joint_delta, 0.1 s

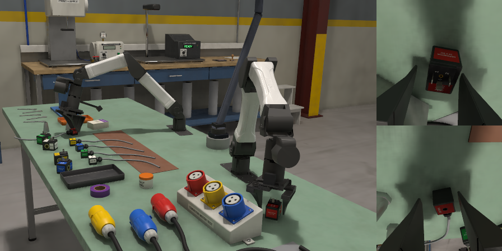R joints -10 45 63 57 80 -28, 539 -379 875, 29 12 -95, -33 94 2, 52. L joints -74 20 102 51 85 -30, 148 631 877, 12 10 -99, -68 73 -1, 62. Camera 777 1504 1381, -38 -89 -25, -92 38 2

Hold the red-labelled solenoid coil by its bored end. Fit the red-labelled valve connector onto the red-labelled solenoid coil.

R502500505480500502500 L501504504481499500500
